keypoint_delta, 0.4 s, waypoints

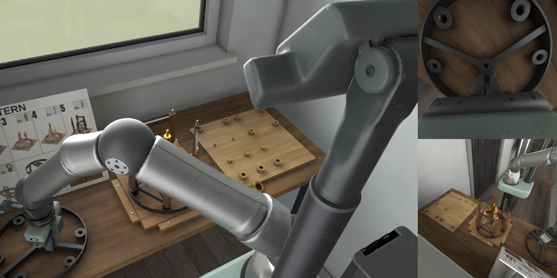R -343 943 573, 0 100 0, 6 0 100, 12. Camera 1719, 6 67 74, 100 -10 0

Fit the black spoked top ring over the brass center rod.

R565356524498500513502500488
